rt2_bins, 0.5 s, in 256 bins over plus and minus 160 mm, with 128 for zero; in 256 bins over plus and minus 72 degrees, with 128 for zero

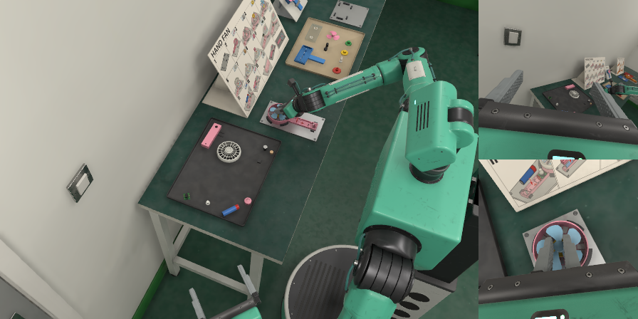R 543 -451 50, 63 -18 -75, -27 -96 0, 17. L 417 417 476, 73 -68 -7, -67 -73 13, 110. Base. Camera 251 718 1526, 20 -50 -84, -92 -38 1

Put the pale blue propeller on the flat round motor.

0 129 128 122 128 128 128 255 127 128 128 128 128 128 0 128 128 128
